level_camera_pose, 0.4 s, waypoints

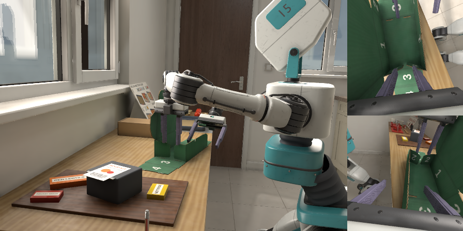R 147 344 1348, -36 58 -73, -91 -5 41, 128. L 0 301 1194, 3 100 9, 91 1 -41, 50. Base. Camera 1163, 1 16 99, 100 -3 0
R537586587464558427409495541128 L500575548503600509591501459050 B500500500

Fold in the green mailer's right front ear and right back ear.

R536579600459576450411480541128 L500578548503600508591500460052 B499500500
